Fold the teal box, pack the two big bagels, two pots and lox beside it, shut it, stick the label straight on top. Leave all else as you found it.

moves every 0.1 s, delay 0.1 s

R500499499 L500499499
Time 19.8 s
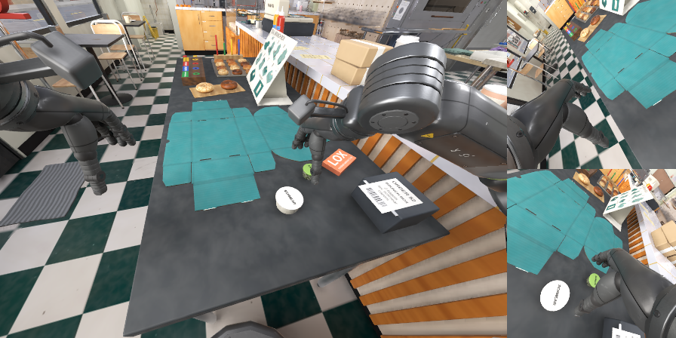C545 R534564324500600500484500599096t515488623i521606624m504606625r487607622l472604602e611542287 L443550305500600500516500401096t515512623i521394624m504394625r487393622l472396602e379527248 E491530

R500497499 L500497499
R500492498e499497499 L500492498e501500502
R500486498501500500500e499492497 L501486497501500500500e502497502
R500481497e499486495 L501481497e503491500
R501479497e499481494 L500479497e503487498
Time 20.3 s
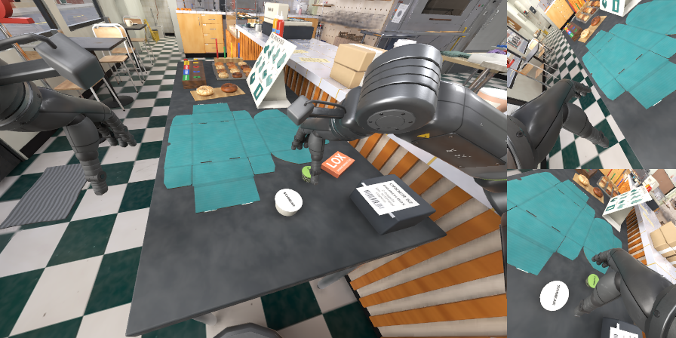C544 R533564326500600501484499599096t515488623i521606624m504606625r487607622l472604602e611543289 L443550306500600500516500401096t515512623i521394624m504394625r487393622l472396602e379530250 E491530

R500474499e498479494 L500474499e505485499
R500471499e497476494 L500471499e506482499
R500472499501500500500e498475493 L500472499e505481498
R500477499e499478493 L500478499e503482496
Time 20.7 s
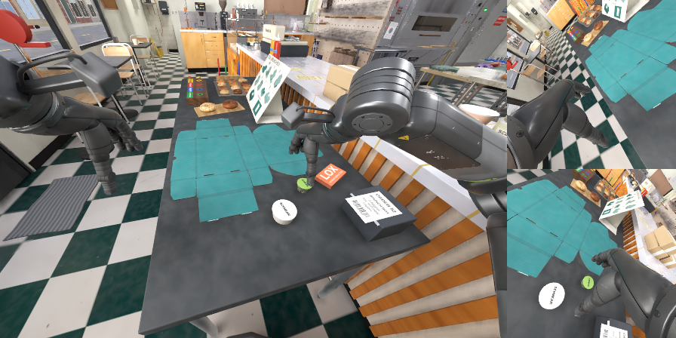C540 R532565333500600501484499599096t515488623i521606624m504606625r487607622l472604602e608545293 L441551313500600501516501401096t515512623i521394624m504394625r487393622l472396602e380534256 E491530

R500477499e499478493 L500478499501500500500e504482496
R500476500e499476493 L500477500e504480496
R500478500e499477493 L500478499e504481496
R500479499e499478494 L500478499e504480496
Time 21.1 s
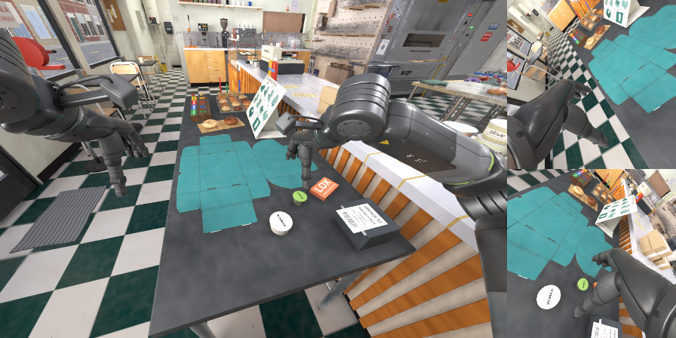C537 R531567340500600502484498599096t515488623i521606624m504606625r487607622l472604602e607547297 L440553320500600501516501401096t515512623i521394624m504394625r487393622l472396602e380537261 E491530

R500478499e499478494 L500478499e504480497
R500479499e499478494 L500479500e503481497
R500478499e499477494 L500478499500500500500e504481497
R500477500e499476494 L500476499e504479497
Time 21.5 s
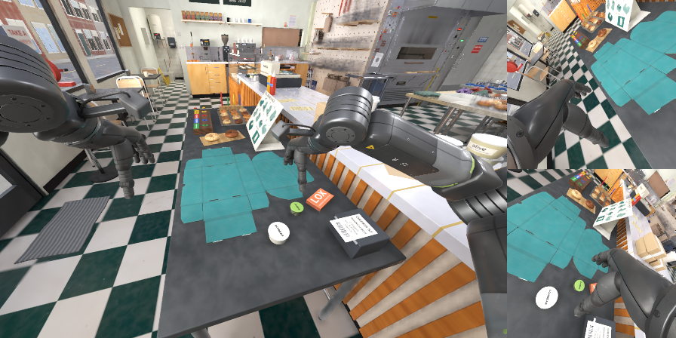C535 R530570346500600502484498599096t515488623i521606624m504606625r487607622l472604602e606548301 L439556325500600501516501401096t515512623i521394624m504394625r487393622l472396602e381540265 E491530

R500474500e499475495 L500474499e504479498
R500476499e499477496 L500477500e504481498
R500479499499500500500e499479496 L500479500e503483499
R500479500e499479496 L500479500e503482499
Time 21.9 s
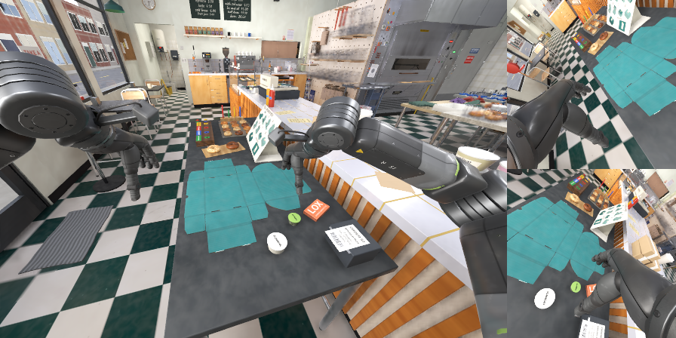C533 R529571351500600501484499599096t515488623i521606624m504606625r487607622l472604602e604549304 L438557330500600501516501401096t515512623i521394624m504394625r487393622l472396602e381543269 E491530

R500476500e499477496 L500476499500500500500e503480499
R500475499e499476496 L500476499e503479499
R500475499e499475496 L500475499e504480500
R500476499e499476497 L500476499e504481501
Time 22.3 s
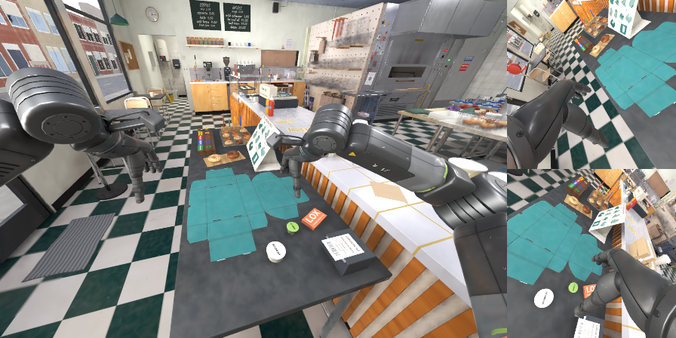C531 R528573355500600501484499599096t515488623i521606624m504606625r487607622l472604602e603551306 L438559334500600501516501401096t515512623i521394624m504394625r487393622l472396602e382546273 E491530

R500477500e500476497 L500477500e503481501
R500477500e500477498 L500478500e503481502
R500479499e500480498 L500480499499500500500e504486503
R500483499e500483498 L500483499e503489502
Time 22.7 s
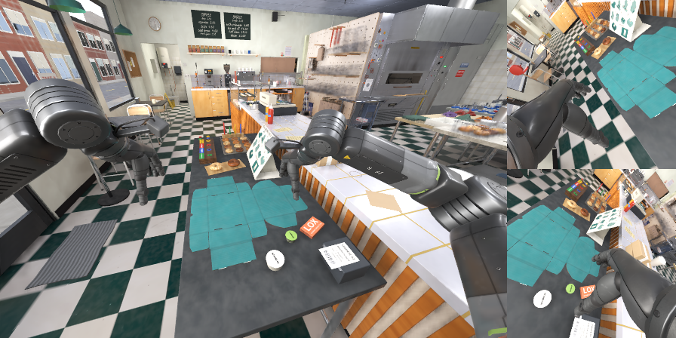C530 R528574357500600501484500599096t515488623i521606624m504606625r487607622l472604602e602551307 L437560337500600500516500401096t515512623i521394624m504394625r487393622l472396602e383549275 E491530

R500488499e501486498 L500487499e502492502
R500494499 Le501498501
hold
hold
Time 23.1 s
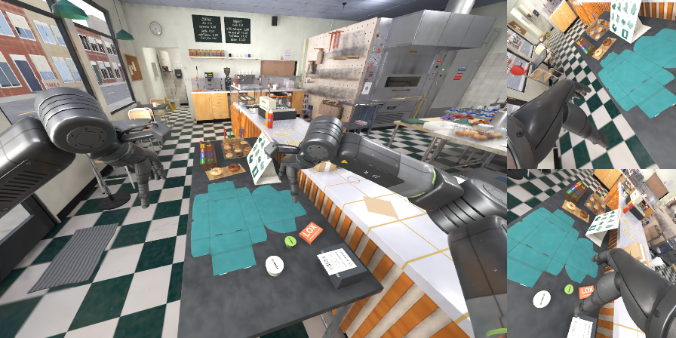C529 R528576358500600501484500599096t515488623i521606624m504606625r487607622l472604602e602554308 L437563338500600499516499401096t515512623i521394624m504394625r487393622l472396602e383554277 E491530

hold
hold
hold
E502501
E517505
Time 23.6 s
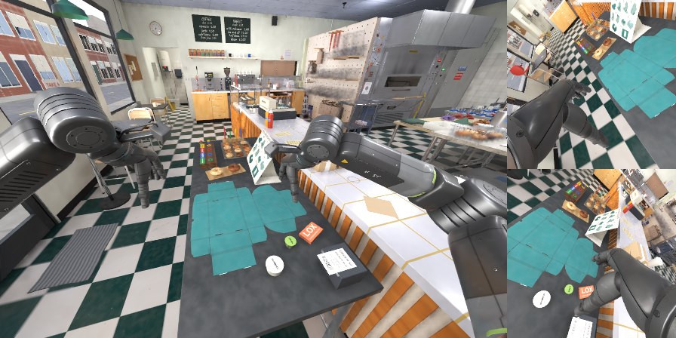C529 R528576358500600501484500599096t515488623i521606624m504606625r487607622l472604602e602554308 L437562338500600500516500401096t515512623i521394624m504394625r487393622l472396602e383553277 E491530

E544512
E578521
E609529
E634536
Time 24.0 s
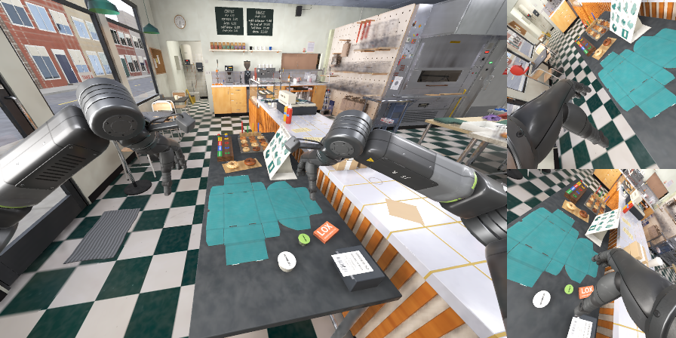C533 R554575350500600500504500600096t515488623i521606624m504606625r487607622l472604602e617552286 L461561349500600500496500400096t515512623i521394624m504394625r487393622l472396602e396552300 E502533

E648540
E650541
E639538
E618532
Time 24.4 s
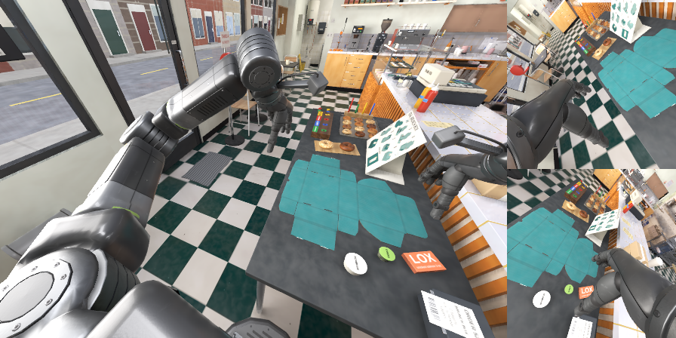C542 R615571299501600500561499579096t515488623i521606624m504606625r487607622l472604602e629549210 L538557352500600500439500421096t515512623i521394624m504394625r487393622l472396602e457549349 E538543

E589524
E553515
hold
hold
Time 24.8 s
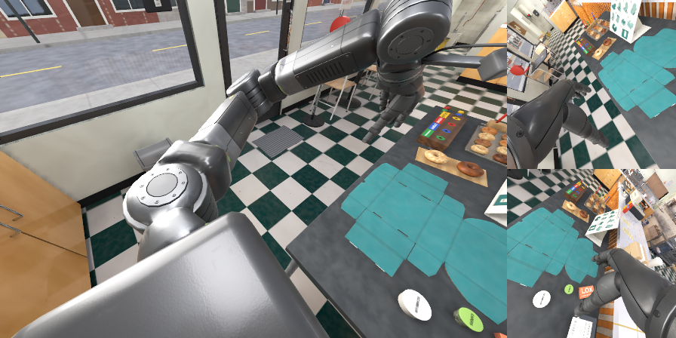C548 R632569255501600500586499552096t515488623i521606624m504606625r487607622l472604602e613547167 L579555331500600500414500448096t515512623i521394624m504394625r487393622l472396602e503547359 E559548

hold
hold
hold
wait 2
B499504496
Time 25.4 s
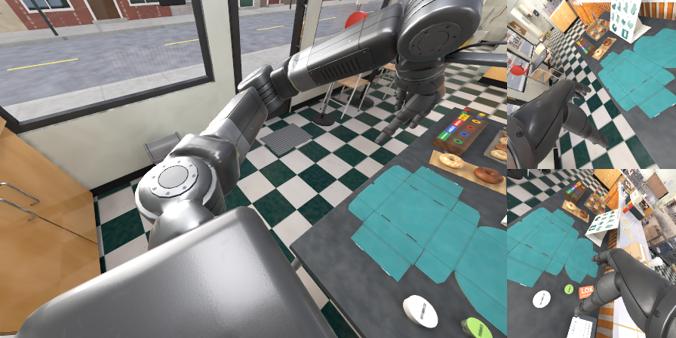C548 R632569253501600500587500550096t515488623i521606624m504606625r487607622l472604602e612547165 L581555330500600500413500450096t515512623i521394624m504394625r487393622l472396602e505546359 E560549

B497510489
B495518479
B493525471
B492532464
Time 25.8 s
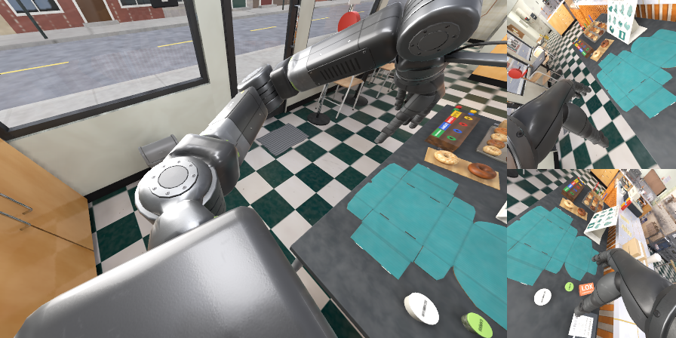C548 R632569253500600500587500550096t515488623i521606624m504606625r487607622l472604602e611547166 L581555330499600500413500450096t515512623i521394624m504394625r487393622l472396602e504547360 E560549

L497499502 B490539457
B489545450
B488550444
B487555438
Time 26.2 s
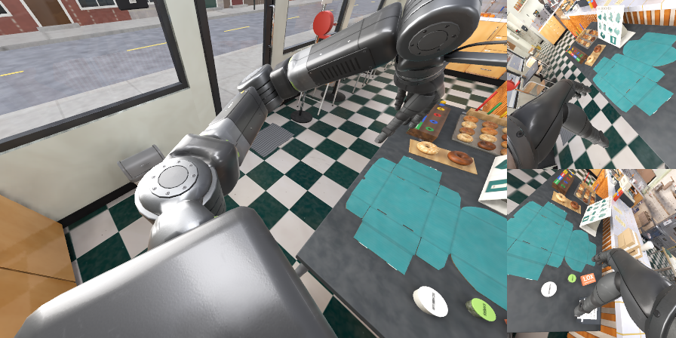C548 R632569253501600500587499550096t515488623i521606624m504606625r487607622l472604602e612547166 L581555330500600500413500450096t515512623i521394624m504394625r487393622l472396602e505547359 E560549

B486560433
B486562430
B486565427
B485568424
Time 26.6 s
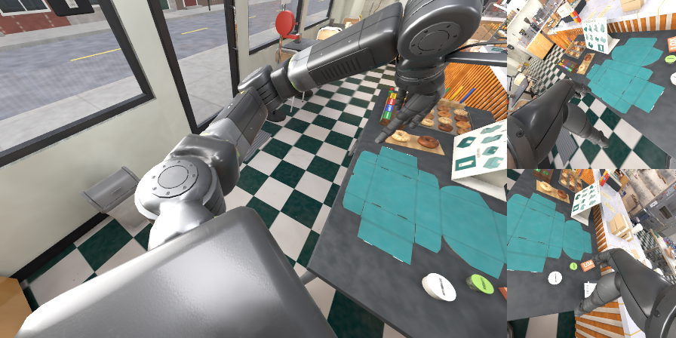C548 R632569253501600500587499550096t515488623i521606624m504606625r487607622l472604602e612547166 L581555330500600500413500450096t515512623i521394624m504394625r487393622l472396602e505546360 E560549

B485568424
B485568424
B485568423
B485565426
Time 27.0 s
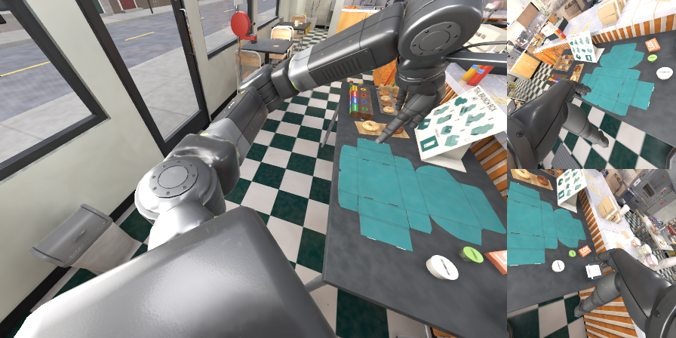C548 R633569253501600500587499550096t515488623i521606624m504606625r487607622l472604602e613547165 L582555330500600500413500450096t515512623i521394624m504394625r487393622l472396602e506546359 E560549

B486564428
B486561433
B487557436
B488552442
